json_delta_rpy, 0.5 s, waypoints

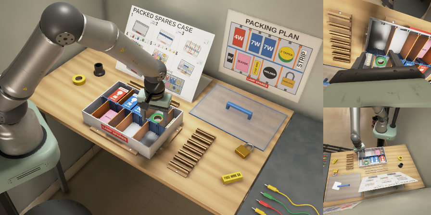R 471 -158 110, -1 1 -100, -65 76 1, 68. Base. Camera -4 -884 1016, 41 59 -70, 83 -56 1

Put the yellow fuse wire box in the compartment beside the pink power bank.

{"arm": {"position": {"x": 60.5, "y": -150.4, "z": -5.2}, "rotation": {"roll": -0.4, "pitch": -0.2, "yaw": 15.8}, "grip": 0.70}}
